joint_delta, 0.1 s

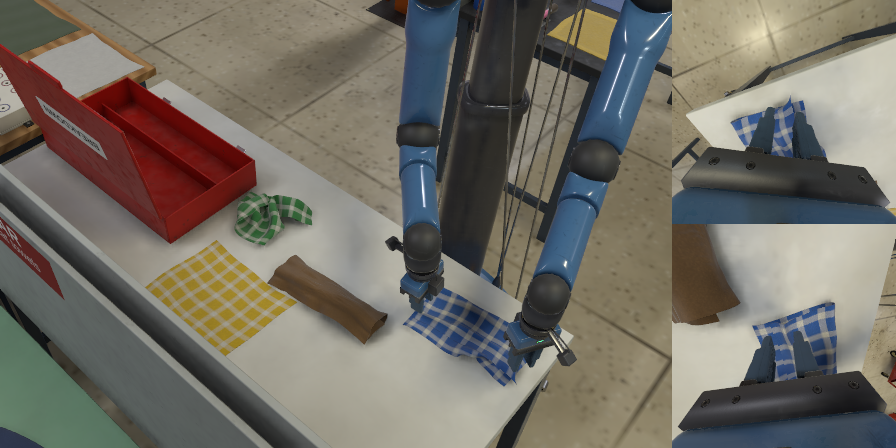R joints 2 0 95 7 -103 -53, 410 -203 63, -12 12 -99, -78 61 17, 28. L joints -25 32 51 0 -83 -137, 563 -10 66, 0 0 -100, 32 -95 0, 27. Torso joints 828. Base. Camera 1374 -416 1305, -69 1 -72, -1 100 3

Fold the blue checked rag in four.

R494496519492500475503 L501473557505469589500 B500500500
